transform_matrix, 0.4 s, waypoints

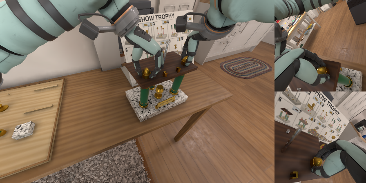R 620 -164 190, 0 0 -100, 98 -19 1, 18, tips 11 24 104, 20 55 105, 5 53 104. L 552 -27 190, 0 0 -100, 16 99 0, 18, tips 14 -24 104, 20 -54 105, 6 -55 105. Base. Head 0 21. Camera 318 -1 368, 67 0 -74, 0 -100 0
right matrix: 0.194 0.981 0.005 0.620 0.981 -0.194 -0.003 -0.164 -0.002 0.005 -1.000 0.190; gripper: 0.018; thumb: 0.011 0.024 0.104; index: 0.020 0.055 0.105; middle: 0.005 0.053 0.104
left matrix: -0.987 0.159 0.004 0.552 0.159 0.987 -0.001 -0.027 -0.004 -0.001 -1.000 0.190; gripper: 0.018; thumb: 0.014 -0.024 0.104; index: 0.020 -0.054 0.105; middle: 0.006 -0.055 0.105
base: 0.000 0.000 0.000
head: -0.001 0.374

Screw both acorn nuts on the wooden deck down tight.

right matrix: -0.323 0.946 -0.005 0.622 0.946 0.323 -0.009 -0.162 -0.007 -0.007 -1.000 0.190; gripper: 0.022; thumb: 0.011 0.022 0.104; index: 0.020 0.057 0.105; middle: 0.005 0.056 0.105
left matrix: -0.950 -0.311 -0.006 0.556 -0.311 0.950 0.004 -0.029 0.005 0.006 -1.000 0.190; gripper: 0.022; thumb: 0.014 -0.022 0.105; index: 0.020 -0.055 0.105; middle: 0.006 -0.057 0.105
base: 0.000 0.000 -0.001
